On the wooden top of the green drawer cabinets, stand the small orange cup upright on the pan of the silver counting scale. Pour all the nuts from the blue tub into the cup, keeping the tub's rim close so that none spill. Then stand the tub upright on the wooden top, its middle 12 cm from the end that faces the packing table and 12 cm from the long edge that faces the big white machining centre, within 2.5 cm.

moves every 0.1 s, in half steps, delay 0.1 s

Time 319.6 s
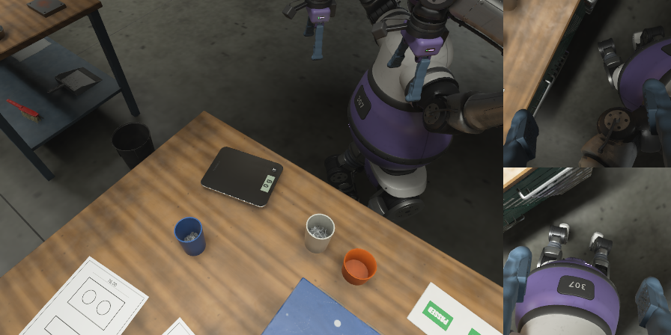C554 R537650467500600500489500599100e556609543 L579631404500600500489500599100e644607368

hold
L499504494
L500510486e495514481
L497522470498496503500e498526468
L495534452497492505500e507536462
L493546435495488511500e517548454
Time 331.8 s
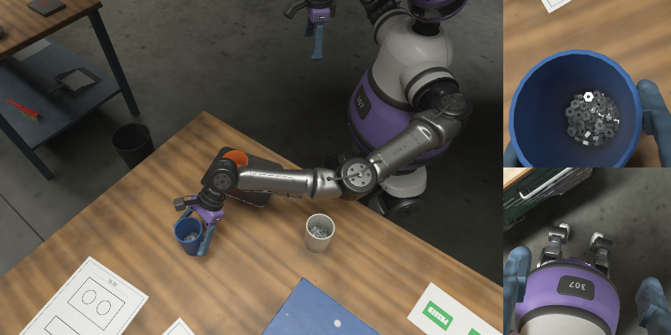C554 R537650467500600500489500599100e556609543 L451714347453577457433500574090e557679371

L500500500500500500475
hold
hold
hold
hold
hold
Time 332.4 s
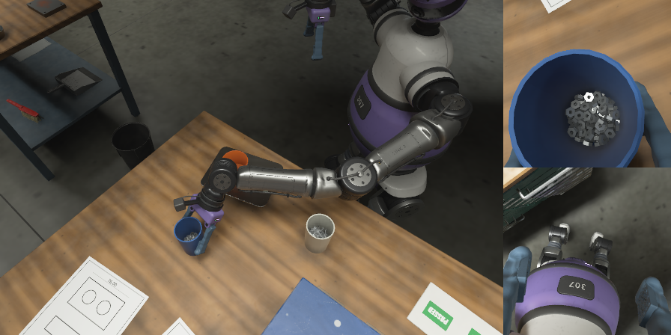C554 R537650467500600500489500599100e556609543 L451714346453577457432500574072e557679371

hold
L500498500500500500490
hold
hold
hold
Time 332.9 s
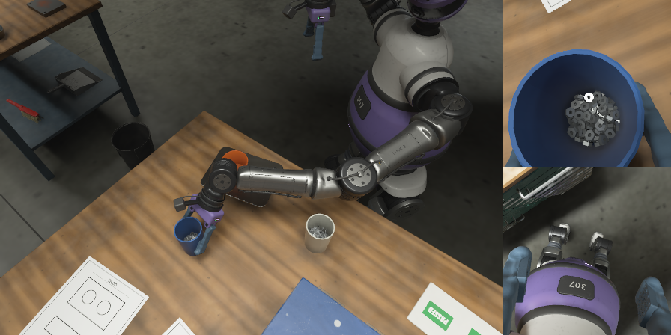C554 R537650467500600500489500599100e556609543 L451714346453577457432500574071e557679371

hold
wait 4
L502486501
L502470501
L502446504
L505424508
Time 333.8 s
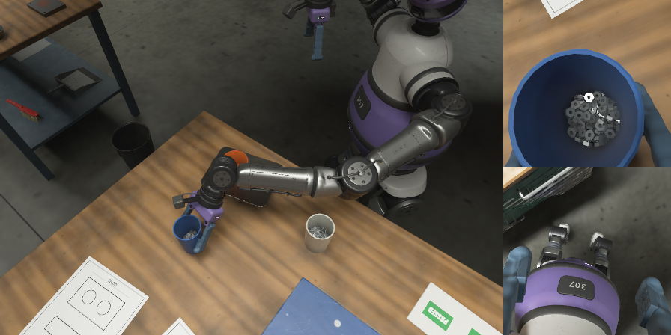C554 R537650466500600500489500599100e556609543 L451710346453577457432500574071e557678371

L507406516500504500500e497464501
L512400526500508500500e503464495
L520404540500510500500e506468490
L527414555500512500500
L533436572500512500500
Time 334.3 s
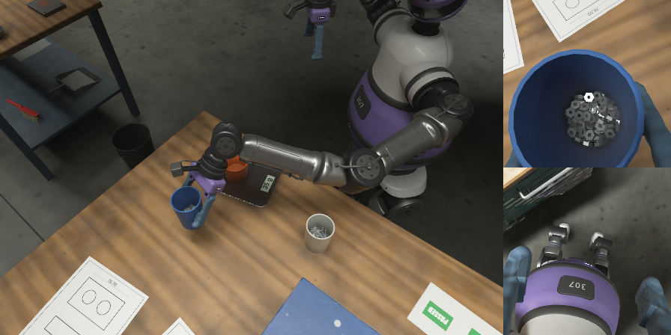C554 R537650466500600500489500599100e556609543 L455684354450577460437500578071e557669370

L538458580503510499500
L537480577512510496500
L533496568521508492500
L529506563529508487500
L528512562533508485500
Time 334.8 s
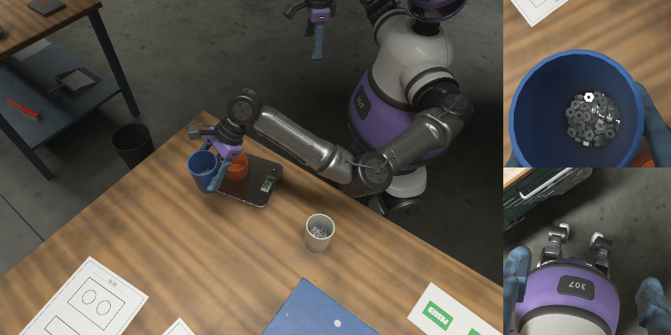C554 R537650466500600500489500599100e556609543 L465677376451584477446491583071e560667366

L528514562534506486500
L529516560534506486500
L527518559536508484500
L527518559534508483500
L529518560534506483500
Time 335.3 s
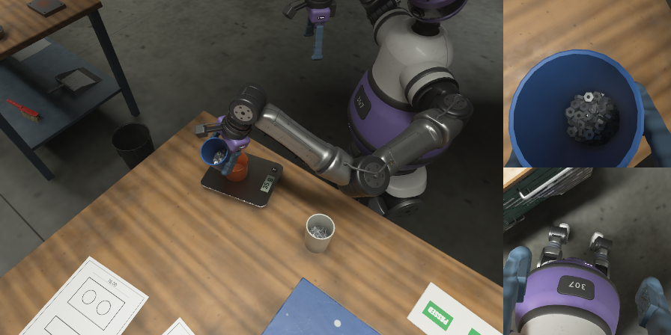C554 R537650466500600500489500599100e556609543 L473681392463593509449472581071e559671367

L529518560534506483500e495528509
L529520560535506482500e493532512
L527522559535504482500
L527522559533502481500
L528520557533502481500
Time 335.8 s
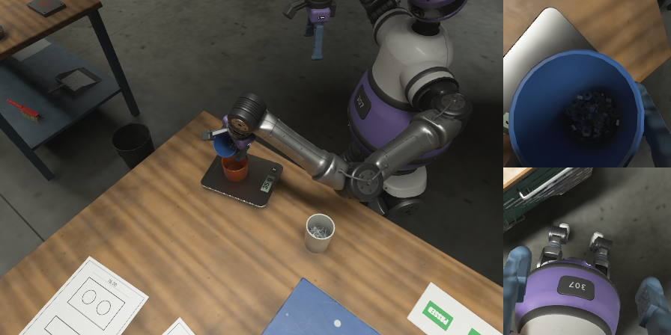C554 R537650467500600500489500599100e556609543 L481686409479589540446456571071e558679369

L526522556532500482500
L526524554531500484500
L525526551526500485500
L522526544518500490500
L518520532510500495500
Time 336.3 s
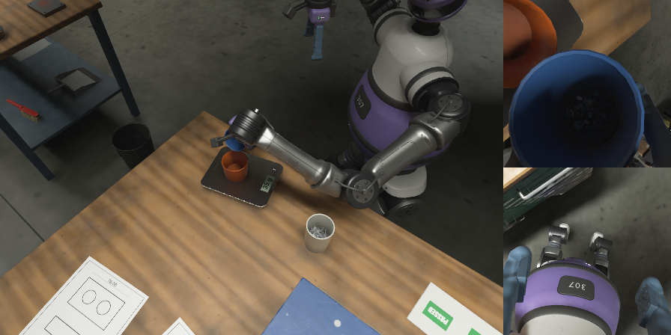C554 R537650467500600500489500599100e556609543 L488693423491578562439447559071e560690371

L510514518
L505506508503500499500
hold
hold
hold
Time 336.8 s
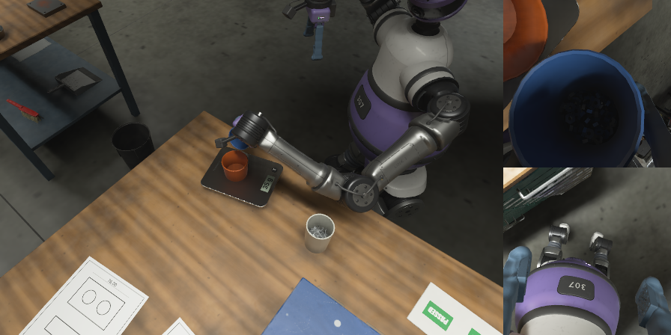C554 R537650467500600500489500599100e556609543 L489695426492577564439446558071e560692370

hold
hold
L498498499508500495500
L498496499518500490500
L499496497526500485500
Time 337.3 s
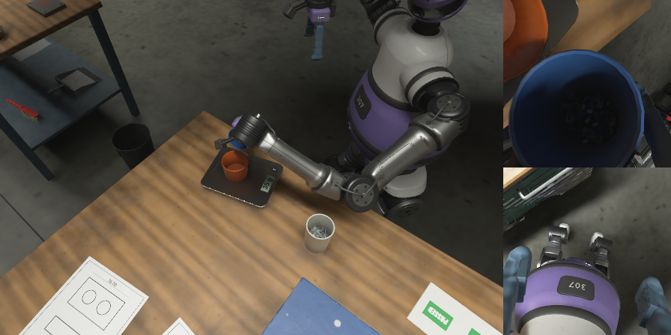C554 R537650467500600500489500599100e556609543 L489695426495573568437445554071e560693371

L499494497531500484500
L498492496531500484500
L496492495531500484500
L497492493529500483500
L497494493528500485500
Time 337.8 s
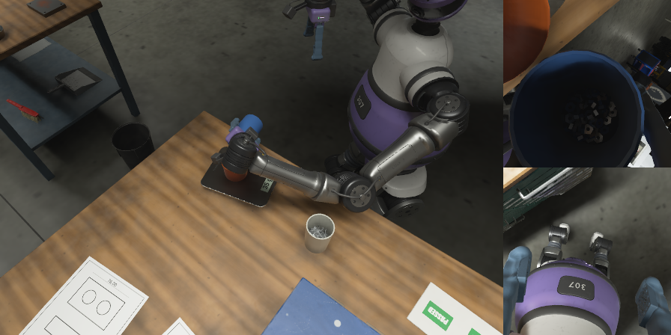C554 R537650467500600500489500599100e556609543 L488693424505550587427442537071e560696374

L497494493525500487500
L497494493521500489500
L497492493517500492500
L498494496514500492500
L499496497511500493500
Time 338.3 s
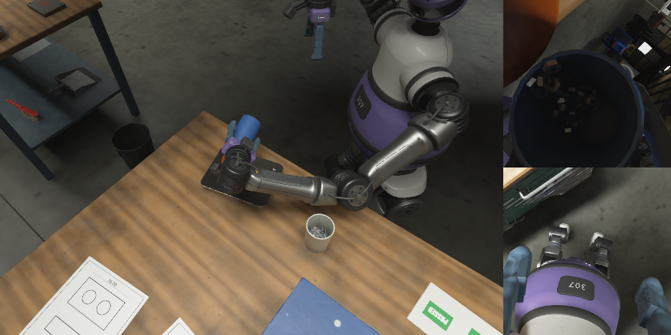C554 R537650467500600500489500599100e556609543 L487692423509533594422443527071e559698375

L498496496511500493500
L498494496510500495500
L498494496510500495500
L498494496510500495500
L498496496510500495500
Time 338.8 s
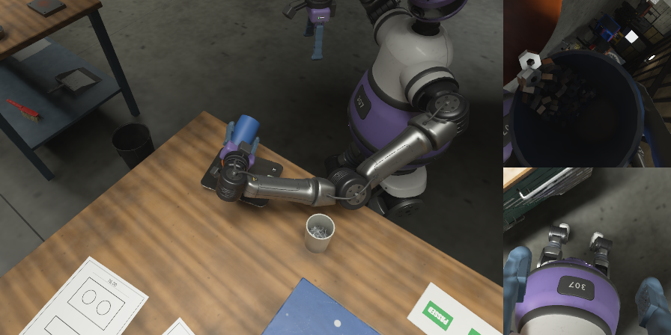C554 R537650467500600500489500599100e556609543 L487690422511521597419446520071e558699377

L498494496510500495500
L498494496510500495500
L499496494511500493500
L497494493515500491500
L495494492518500490500
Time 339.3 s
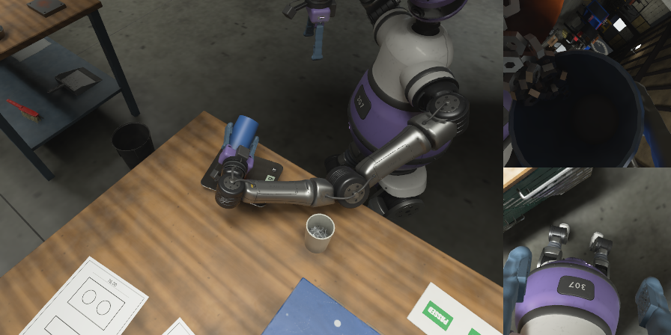C554 R538650467500600500489500599100e556609543 L486689420512508599415449514071e557699379

L495494490521500489500
L495494490525500487500
L493492489525500487500
L495494490519500488500
L495496492514500492500
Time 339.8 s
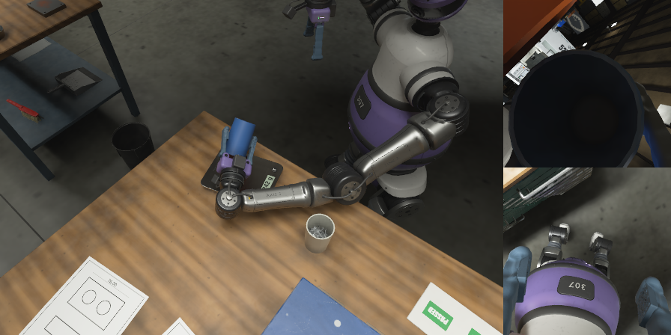C554 R537650467500600500489500599100e556609543 L484687417511486598410457504070e556699382

L498500496508500495500
L500498500503500499500
hold
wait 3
L500502500
hold
